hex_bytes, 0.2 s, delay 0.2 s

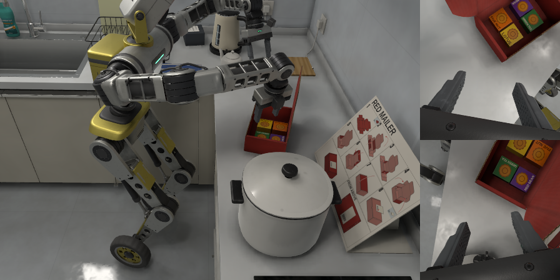R 199 681 941, -4 97 24, 90 -7 44, 60. L 217 665 1304, 21 92 -34, -89 4 -46, 68. Base. Camera 896, 1 64 77, 100 -2 0

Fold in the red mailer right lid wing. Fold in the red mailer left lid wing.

7608907DD7AC8689B27488C46C587F7467D3981611800800800
